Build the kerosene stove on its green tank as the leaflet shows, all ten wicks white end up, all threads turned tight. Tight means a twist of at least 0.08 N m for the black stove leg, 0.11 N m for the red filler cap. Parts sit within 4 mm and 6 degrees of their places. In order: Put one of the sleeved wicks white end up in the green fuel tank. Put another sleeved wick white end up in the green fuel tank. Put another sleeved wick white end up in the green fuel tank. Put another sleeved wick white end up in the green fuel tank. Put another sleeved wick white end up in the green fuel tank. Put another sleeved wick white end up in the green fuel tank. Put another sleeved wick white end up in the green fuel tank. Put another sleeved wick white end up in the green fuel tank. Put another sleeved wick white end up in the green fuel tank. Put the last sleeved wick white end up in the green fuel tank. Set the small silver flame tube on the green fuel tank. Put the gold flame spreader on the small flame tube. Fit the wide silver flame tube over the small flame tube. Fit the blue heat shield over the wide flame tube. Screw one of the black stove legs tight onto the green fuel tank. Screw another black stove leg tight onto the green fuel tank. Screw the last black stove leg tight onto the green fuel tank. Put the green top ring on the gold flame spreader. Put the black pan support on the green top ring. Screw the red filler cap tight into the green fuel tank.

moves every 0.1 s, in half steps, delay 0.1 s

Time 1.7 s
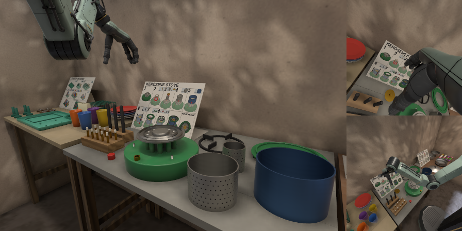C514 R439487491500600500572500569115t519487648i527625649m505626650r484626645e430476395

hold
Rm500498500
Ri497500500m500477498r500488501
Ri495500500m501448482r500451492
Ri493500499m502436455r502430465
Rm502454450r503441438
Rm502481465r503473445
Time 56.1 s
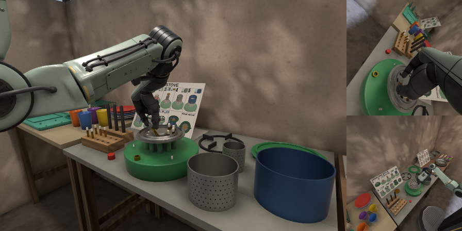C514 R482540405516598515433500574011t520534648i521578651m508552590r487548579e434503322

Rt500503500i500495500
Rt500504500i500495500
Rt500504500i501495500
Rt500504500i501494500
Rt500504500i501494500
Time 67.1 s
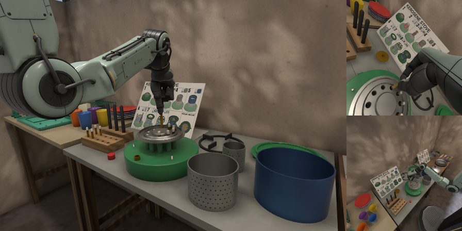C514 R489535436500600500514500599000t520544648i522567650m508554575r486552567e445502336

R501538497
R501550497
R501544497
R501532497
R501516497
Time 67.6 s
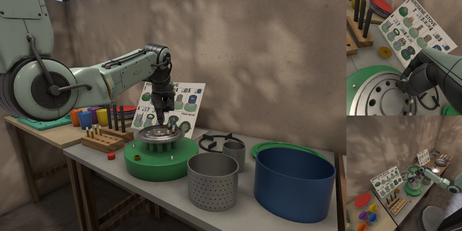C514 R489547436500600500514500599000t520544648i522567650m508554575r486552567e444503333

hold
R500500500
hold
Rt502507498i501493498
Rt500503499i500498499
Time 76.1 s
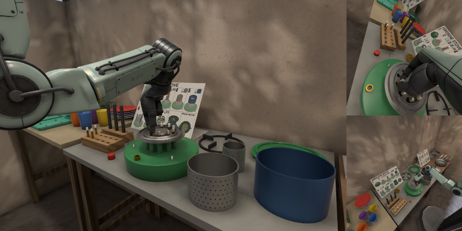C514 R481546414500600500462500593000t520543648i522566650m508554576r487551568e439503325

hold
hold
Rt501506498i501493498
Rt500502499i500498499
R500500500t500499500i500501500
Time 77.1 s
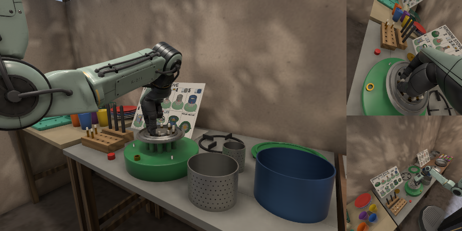C514 R481548413500600500462500593001t520541648i522569650m508554576r487552568e439503325

R489446509500502500500t500490500i499511500m500499504r500497507
R474434518t499490500i498511500m500499509r500497508
R449456536500504500500t499495500i499506500m500501506r500499507
R430490550498506501500m500500503r500500505
R420514556m500500503
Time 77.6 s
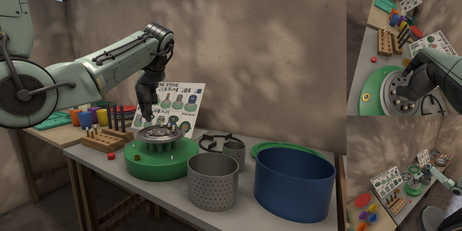C514 R475535418501600500464500593018t520530648i520582650m508553584r487548576e440503326

R420524556501504502500r500500502
R421526555503506501500
R420526554503506501500m499500503
R419526555503504501500
R420526556503504501500
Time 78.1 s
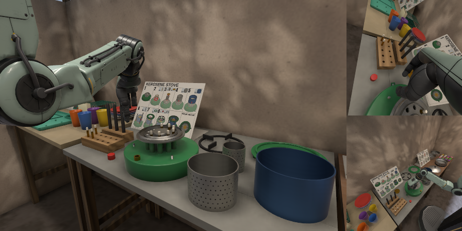C514 R455540432501600499468501595019t520530648i520582650m508553587r487549579e440503327

R422526557501506502500m500500501
R421528555501506502500
R421526555503504501500m500500501
R421526555503504501500
R420526556503506501500
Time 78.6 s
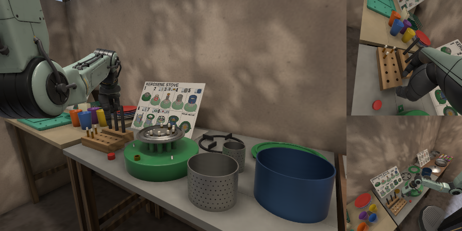C514 R433547447501600498473502596019t520530648i520583650m508552589r487549580e440502337

R420526556
R423526554501504502500
R430524550501506502500
R446518538
R465512524
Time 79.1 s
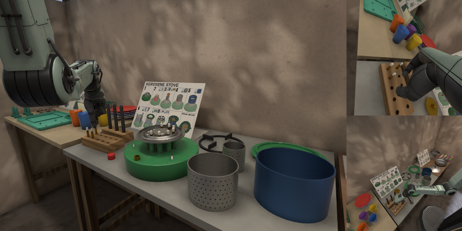C514 R412554462501600499478502597019t519530648i520583650m508552589r487549580e435500351

R485506509
hold
hold
hold
R498520501501502502500t500501500
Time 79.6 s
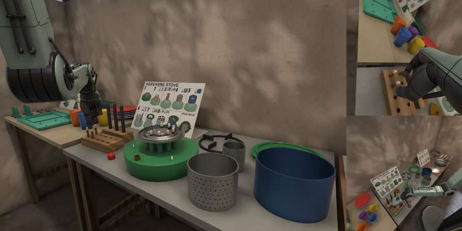C514 R405556467501600499478501598019t520530648i520583650m508552589r487549580e434499354

R498538501t500504500i500496500
R500534500t500504500
R500520500t500504500
R500510500t500504500i501496500
hold
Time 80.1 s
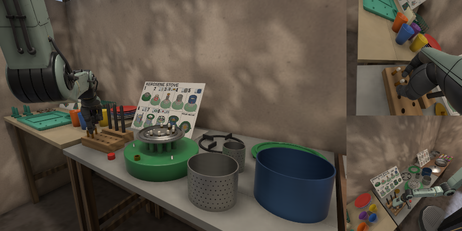C514 R405563467500600500479500598013t520534648i520579650m508552589r487549580e434499355

Rt499503500i500496500
Rt500503500i500496500
Rt500504500i500496500
Rt500504500i500496500
Rt500504500i500496500
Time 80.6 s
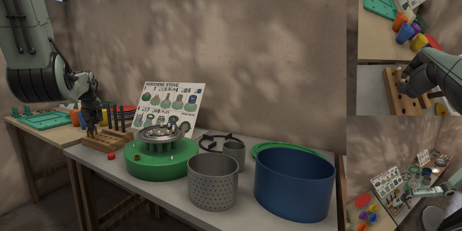C514 R405563467500600500479500598005t520539648i521574650m508552589r487549580e434499355

Rt500504500i501496500
Rt500504500i501496500
R500496500t500504500i501496500
R500482500t500502499i500498499
R500466500t501505498i501494498m500500497r500500498
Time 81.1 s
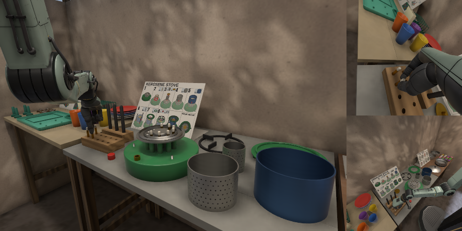C514 R405563467500600500479500598000t520543649i522569651m508552590r487549580e434499355

R502446499t501509496i501491496m500500496r500500496
R510432494t501509497i501491497
R537434480500500500500i501491497m500500496r500500497
R565446465t501509498m500500496r500500497
R583462456r500500497
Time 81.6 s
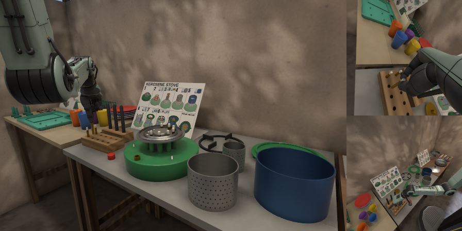C514 R407550466500600500479500598000t519544648i522568650m508553586r487549576e435500352

R590474452m500500496r500501497
R592478451r500501497
R592480451m500500496r500501497
R593480450
R593480450t502509497m500500497r500501497
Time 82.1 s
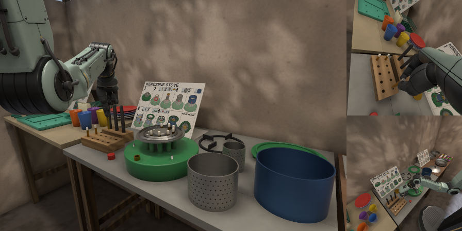C514 R433540452499600501479499598000t519544648i522568650m508553579r487550571e440502339

R592478451
R592478451m500501498r500501498
R593480452
R595480451
R592480451
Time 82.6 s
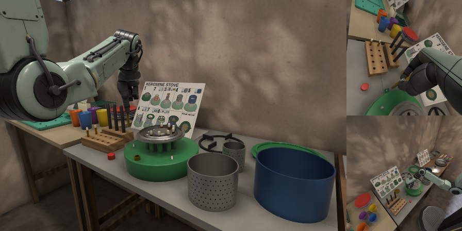C514 R458534438499600501479499598000t520544648i522568650m508554576r487551567e442503332

R585484455
R558502469
R533518485
R513518494
hold
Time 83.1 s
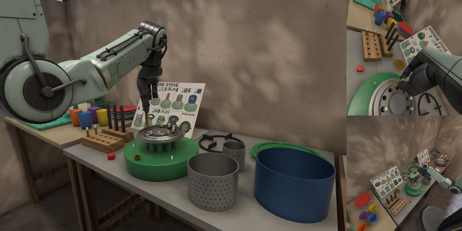C514 R475532429499600501479499598000t520544648i522568650m508554576r487551567e443503331

hold
hold
R499502498
R499506498
R499512498
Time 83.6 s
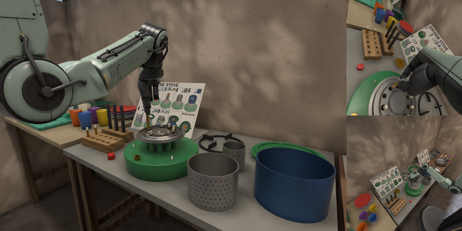C514 R476533428500600500479500598000t520544648i522568650m508554576r487551567e443503331

R500518500
R500522500
R502526499
R501538497
R501548497
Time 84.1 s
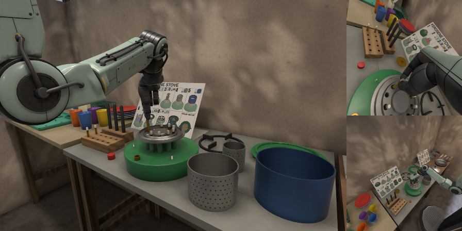C514 R476539428500600500479500598000t520544648i522568650m508554576r487551567e442503330

R501544497
R501532497
R501518497
hold
R500502500
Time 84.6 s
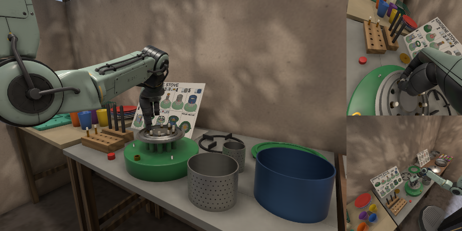C514 R476548427500600500479500598000t520544648i522568650m508554576r487551567e441503328

hold
Rt501507498i501494498
R500500500t500502499i500498499
Rt500499500i500501500
hold
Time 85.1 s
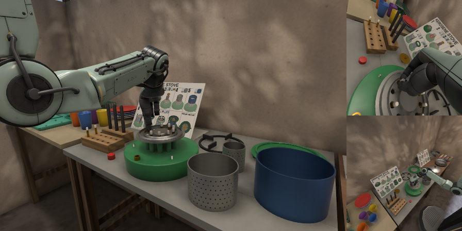C514 R476548427500600500479500598000t520543648i522568650m508554576r487551567e441503328

R500498500i500501500
R500496500t501499500i500502500
R500492500t500497500i499503500
R500480500t500492500i499508500m500499503r500499504
R497466502t500490500i499510500m500500505r500497507
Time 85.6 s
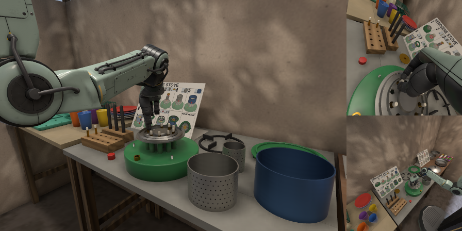C514 R476547427500600500479500598003t520541648i521571650m508554576r487551567e441503328

R470458509t500491500i499509500m500499509r500498509
R441460515t500494500i499506500m500499507r500499507
R418484520m500501505r500500505
R404508524m500500503r500500503
R399520527m500500503
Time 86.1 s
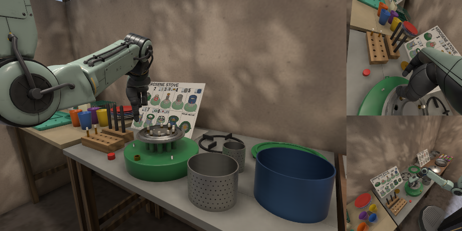C514 R465539430500600500479500598018t519530648i520583650m508553585r487548578e440503327

R398522529m500500502
R402522535m500500502
R406522541m500500502
R408522549
R411522554
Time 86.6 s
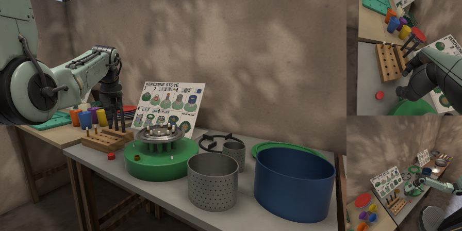C514 R435546441501600499479501598019t519530648i520583650m508552589r487549579e440503327

R413522561
R417522563
R420522568
R421520570
R425520569
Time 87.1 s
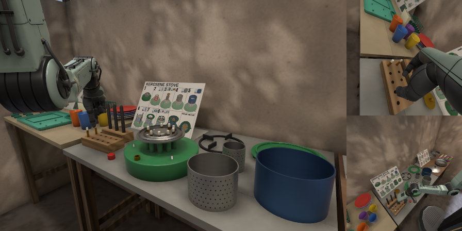C514 R412552458500600499479501598019t519530648i520583650m508552589r487549579e437502343

R431520568
R448514553
R467508534
R486504516
hold
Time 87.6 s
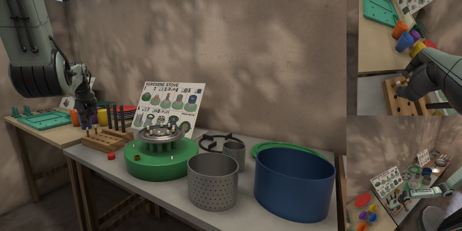C514 R397556472500600499479501598019t519530648i520583650m508552589r487549579e431497360

hold
hold
hold
R501522502500498500500t500503500i500498500
R501540502t500504500i500496500
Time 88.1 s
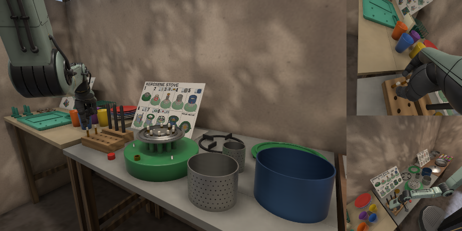C514 R397556472500600500479500598019t519530648i520583650m508552589r487549579e431497360

R501534502
R501520502t500503500i500496500
R500510500t500503500i501496500
Rt500503500i501496500
Rt500503500i501496500
